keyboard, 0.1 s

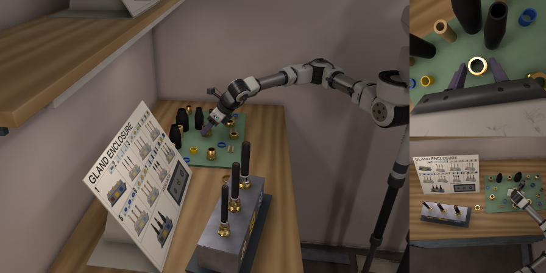R 1 669 1251, -52 82 23, 41 0 91, 52. Base. Camera 708, -1 49 87, 100 1 0

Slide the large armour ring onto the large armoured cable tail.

> r10
